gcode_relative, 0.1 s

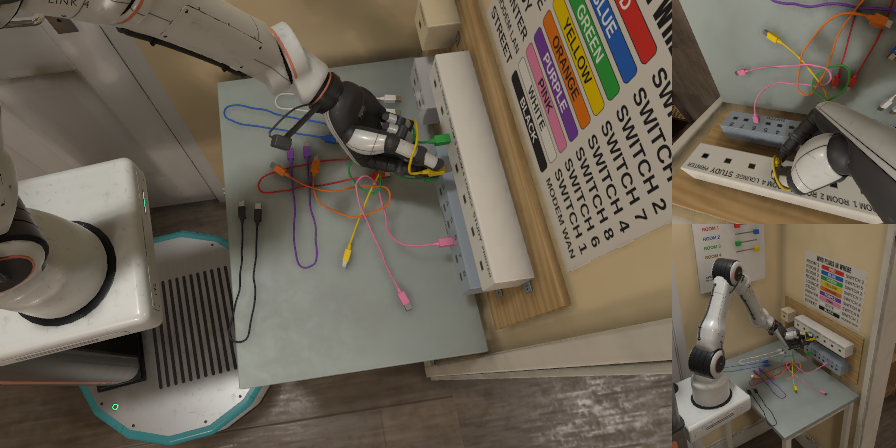R 672 21 230, 79 -62 3, 9 7 -99, 0, tips 20 50 177, 23 80 179, 9 63 92, -15 60 82, -31 59 74. Camera 451 -270 920, 7 32 -95, 97 -24 -1

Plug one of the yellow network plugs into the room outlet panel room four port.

G91 G1 X0.3 Y-0.1 Z-0.4 A1.5 B-0.8 C-0.9 S0.2
